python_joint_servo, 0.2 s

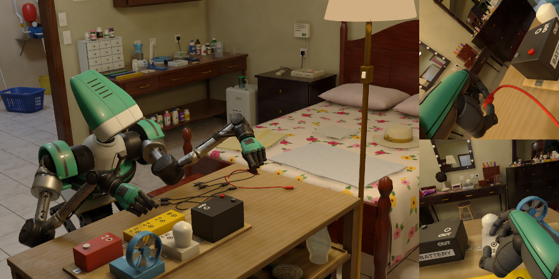R joints 69 36 -23 115 -142 68 -109, 679 -116 125, 42 66 -63, 91 -32 27, 12, tips 17 28 106, 18 66 108, 6 43 74, -10 40 66, -21 39 60. L joints 103 -24 51 87 -17 -99 -67, 733 260 141, 40 -5 -92, -78 52 -36, 3, tips 18 -34 106, 18 -58 108, 6 -45 62, -10 -43 55, -22 -42 50. Torso joints 59. Camera 1944 -901 815, -74 59 -31, 64 77 -5
right.servo_j([1.208, 0.625, -0.394, 2.013, -2.484, 1.192, -1.895])
right.gripper.move(0.012)
right.move_thumb(0.017, 0.028, 0.106)
right.move_index(0.018, 0.066, 0.108)
right.move_middle(0.006, 0.043, 0.074)
right.move_ring(-0.010, 0.040, 0.066)
right.move_little(-0.021, 0.039, 0.060)
left.servo_j([1.801, -0.414, 0.886, 1.515, -0.302, -1.722, -1.174])
left.gripper.move(0.003)
left.move_thumb(0.018, -0.034, 0.106)
left.move_index(0.018, -0.058, 0.108)
left.move_middle(0.006, -0.045, 0.062)
left.move_ring(-0.010, -0.043, 0.055)
left.move_little(-0.022, -0.042, 0.050)
torso.move(0.059)

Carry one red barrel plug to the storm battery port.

right.move_middle(0.006, 0.044, 0.074)
right.move_ring(-0.010, 0.041, 0.066)
right.move_little(-0.021, 0.039, 0.059)
left.servo_j([1.772, -0.416, 0.800, 1.467, -0.233, -1.712, -0.917])
left.gripper.move(0.000)
left.move_thumb(0.019, -0.050, 0.097)
left.move_index(0.022, -0.042, 0.098)
left.move_middle(0.006, -0.045, 0.063)
